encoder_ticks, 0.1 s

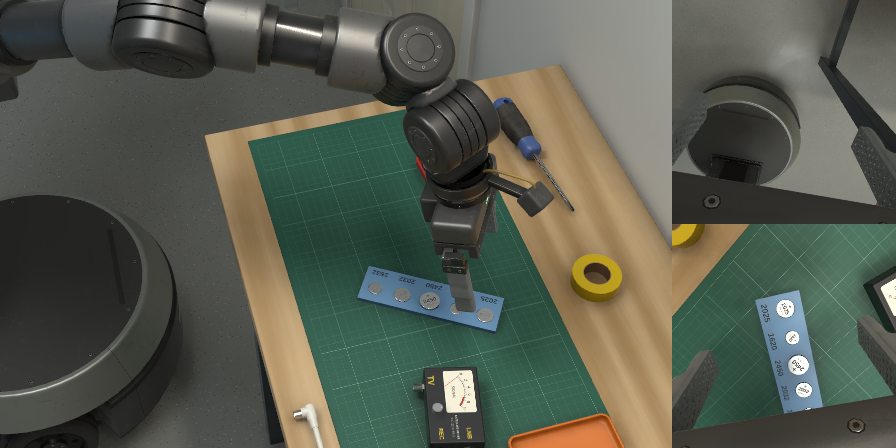R joints -53 143 9 52 -46 47 -37, 617 -643 103, 18 -11 -98, -54 -84 0, 106. L joints 127 -19 -130 76 -44 45 -168, 521 -83 65, 0 0 -100, 0 -100 0, 110. Torso joints 569. Camera 286 -1301 1054, 16 61 -77, 96 -26 -1
1441,3678,2154,2642,1526,2581,1628,106,3488,1831,570,2913,1547,2561,132,110,569

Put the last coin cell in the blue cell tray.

1501,3680,2141,2692,1496,2578,1624,110,3488,1830,570,2913,1547,2561,132,110,568
